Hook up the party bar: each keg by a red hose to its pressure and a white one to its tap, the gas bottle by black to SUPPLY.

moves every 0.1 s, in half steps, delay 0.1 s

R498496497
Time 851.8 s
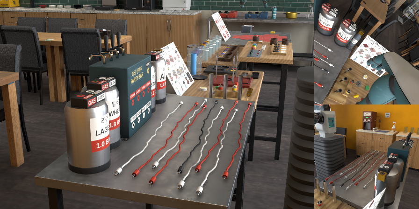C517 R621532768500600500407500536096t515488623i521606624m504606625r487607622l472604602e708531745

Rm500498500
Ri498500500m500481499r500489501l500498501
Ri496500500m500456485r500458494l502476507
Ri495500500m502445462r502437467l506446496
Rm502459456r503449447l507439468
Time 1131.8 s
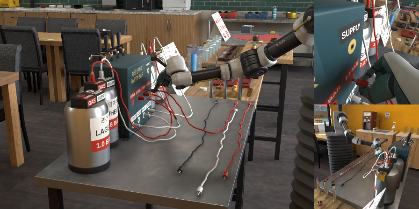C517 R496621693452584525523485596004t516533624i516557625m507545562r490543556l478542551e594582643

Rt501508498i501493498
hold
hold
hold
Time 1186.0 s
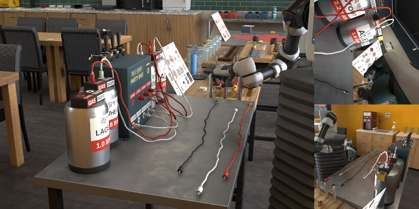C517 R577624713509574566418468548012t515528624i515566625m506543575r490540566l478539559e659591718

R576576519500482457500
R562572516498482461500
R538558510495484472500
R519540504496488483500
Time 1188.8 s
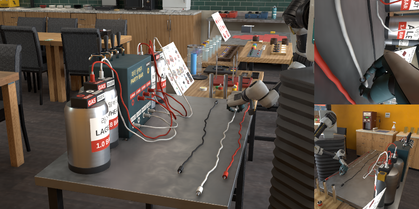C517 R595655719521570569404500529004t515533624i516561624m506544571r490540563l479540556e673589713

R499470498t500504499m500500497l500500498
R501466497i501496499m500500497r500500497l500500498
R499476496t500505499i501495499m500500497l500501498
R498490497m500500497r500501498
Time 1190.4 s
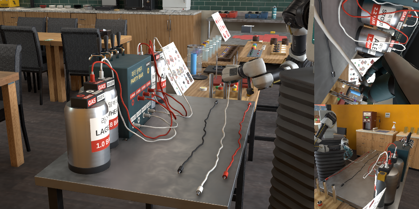C517 R582611710514545588401499516003t515535624i516561625m507545563r489543556l478542551e661597710

R440398458513488498500t502515495i503484494
R432406456511486498500t502517494i503482493
R425414454509484496500
R415430449506480491500
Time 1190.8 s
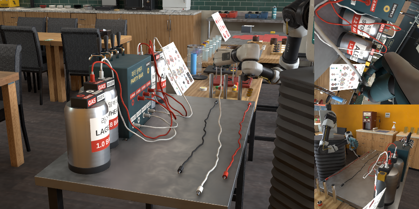C517 R567591702506538592400500506002t515535624i516560625m507545563r489543556l478542551e642609696

R405448445503478486500
R399472443501474480500
R397494439499472477500
R400516437499472474500
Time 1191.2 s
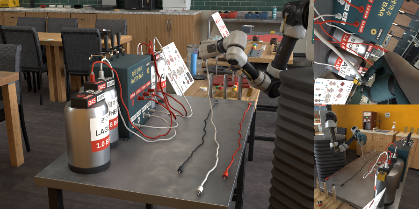C517 R545585690495537593402514489002t515535624i516560625m507545563r489543556l478542551e620613676

R402532436500472471500
R410548438500472468500
R417562440501472466500
R423576443503472464500
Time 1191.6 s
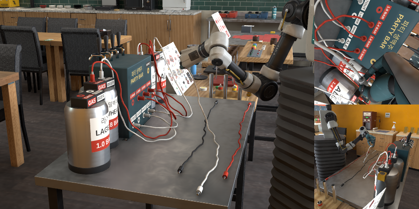C517 R525594677485539591412537470002t515535624i516560625m507545563r489543556l478542551e609611661

R432584445503474464500
R438588448503474464500
R441592448503472464500
R447596449501472466500
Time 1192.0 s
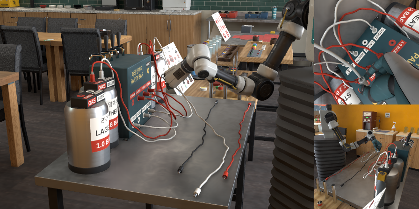C517 R510613665479541589432559457002t515535624i516560625m507545563r489543556l478542551e603607652

R449596450498472468500
R449596450496470469500
R448594451495468472500t502519493
R449590457493468476500
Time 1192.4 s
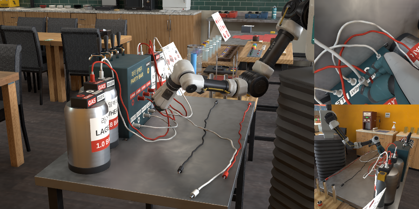C517 R497633654470547583458571444003t515534624i516559625m507545563r489543556l478542551e594601646

R453584466493470478500
R463564481494476484500
R476540492494484492500t501518494i503485495
R489518498495492496500t501520493i503484494
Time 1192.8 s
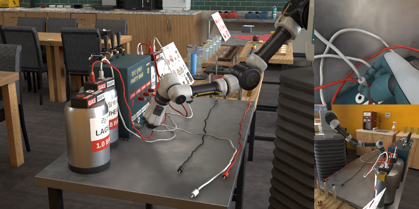C517 R488647649463554575477573436003t517533625i516558625m507545563r489543556l478542551e585594643

hold
R500500500t500521492i502484493
hold
hold
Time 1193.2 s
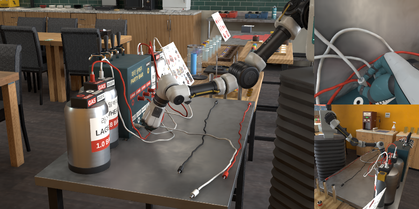C517 R488648649462556574479573435003t517533625i516557625m507545563r489543556l478542551e584593643

R498498501501500502500
R501498504
R501496516
R503494529500498500500
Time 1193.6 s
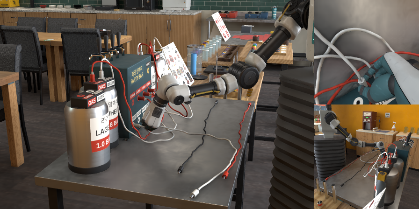C517 R488648650461555574479573435003t516533624i516558625m507545563r489543556l478542551e585593644

R502492542500496500500
R500492546500496500500
R492494539
R486494526502498499500
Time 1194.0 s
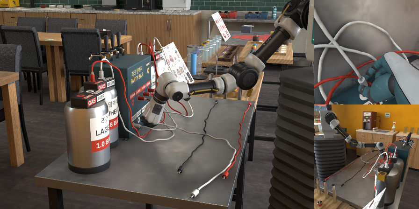C517 R487647658459556572481572433003t516534624i516559625m507545563r489543556l478542551e585595649

R490494514t500515496i502488496m500501499
Rt500510498i501493498
hold
Rt500510497
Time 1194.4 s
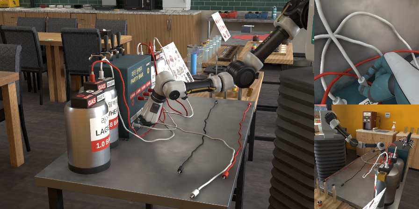C517 R485647659459556572482573434004t516533625i516559625m507546562r489543556l478542551e584594650

Ri501492498
R502494499500504500500
R500490500500506500500
R496492501500504500500
